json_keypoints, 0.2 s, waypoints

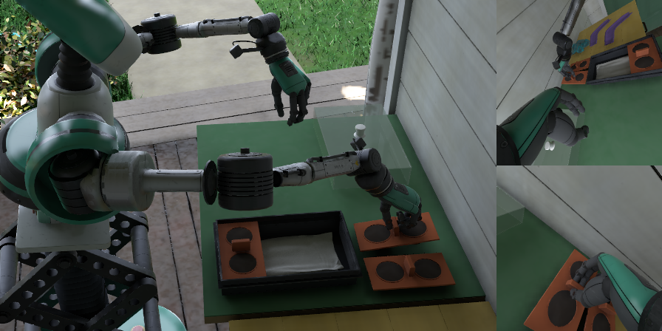R 705 -176 862, 0 0 -100, 99 -12 0, 8, tips 15 32 125, 22 55 121, 5 54 119, -10 40 66, -22 39 59. L 520 107 1001, 0 0 -100, -46 89 0, 26, tips 15 -27 124, 24 -67 125, 6 -67 125, -10 -40 66, -21 -39 59. Base. Camera 154 -1150 1856, 17 77 -61, 98 -22 -1
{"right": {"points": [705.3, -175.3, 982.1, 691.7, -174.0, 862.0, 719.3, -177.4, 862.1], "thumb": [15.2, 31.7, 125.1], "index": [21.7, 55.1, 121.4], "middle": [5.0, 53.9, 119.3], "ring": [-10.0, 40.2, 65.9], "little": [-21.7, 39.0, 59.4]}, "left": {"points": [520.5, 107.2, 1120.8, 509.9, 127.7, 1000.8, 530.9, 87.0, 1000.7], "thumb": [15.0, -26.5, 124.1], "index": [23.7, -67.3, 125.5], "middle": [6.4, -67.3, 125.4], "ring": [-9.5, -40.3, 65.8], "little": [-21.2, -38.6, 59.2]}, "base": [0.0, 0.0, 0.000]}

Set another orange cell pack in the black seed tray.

{"right": {"points": [704.7, -175.2, 1021.0, 694.9, -174.4, 901.0, 714.8, -176.8, 901.1], "thumb": [14.5, 37.5, 123.5], "index": [21.4, 52.3, 120.3], "middle": [5.0, 50.5, 117.6], "ring": [-10.0, 40.2, 66.0], "little": [-21.5, 39.0, 59.5]}, "left": {"points": [519.9, 107.5, 1121.2, 509.4, 127.8, 1001.2, 530.4, 87.2, 1001.2], "thumb": [14.4, -26.8, 124.1], "index": [23.9, -67.4, 125.4], "middle": [6.3, -67.6, 125.5], "ring": [-9.5, -40.4, 65.4], "little": [-21.0, -38.6, 59.2]}}
